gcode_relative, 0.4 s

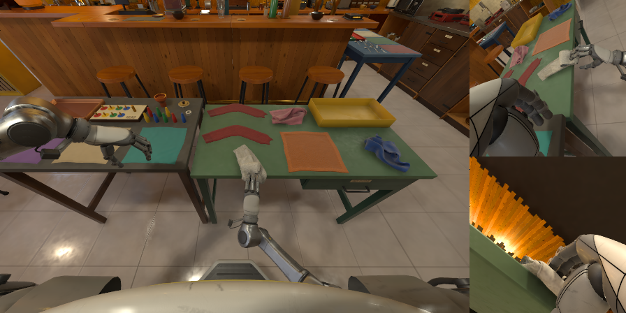R 512 -71 776, 98 -14 -18, 17 -2 98, 63, tips 12 12 134, 25 91 135, 7 90 135, -11 92 132. L 461 343 1000, 0 0 -100, -50 87 0, 69, tips 12 -8 134, 25 -94 135, 7 -93 135, -11 -94 131. Base. Head 0 50. Camera 129 2 1415, 64 0 -77, 0 -100 0

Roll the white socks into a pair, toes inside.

T1 G91 G1 X-0.2 Y-0.2 Z3.3 A-0.1 B-1.6 C0.4 S52.1
T1 M100 (thumb) 0.5 8.1 -0.3
T1 M100 (index) -0.2 1.9 0.7
T1 M100 (middle) -0.6 -0.8 0.3
T1 M100 (ring) 0.0 -6.7 0.0
T2 G91 G1 X0.0 Y0.0 Z0.0 A0.0 B0.0 C0.0 S69.3
